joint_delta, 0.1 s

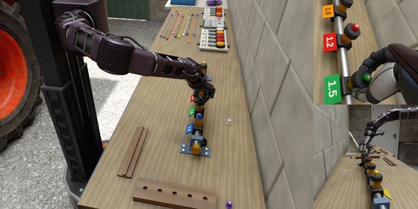R joints 98 46 -118 94 99 -30 -8, 545 -137 951, 0 -1 -100, 65 76 0, 30, tips 12 17 105, 20 59 106, 6 60 106, -8 34 55, -18 33 50. Torso joints 702. Base. Camera 512 -911 1495, -15 79 -60, 98 19 0

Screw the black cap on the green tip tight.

R528497461570213490932483t501512497i499494498m499492498r500500497l501500498 B500500500
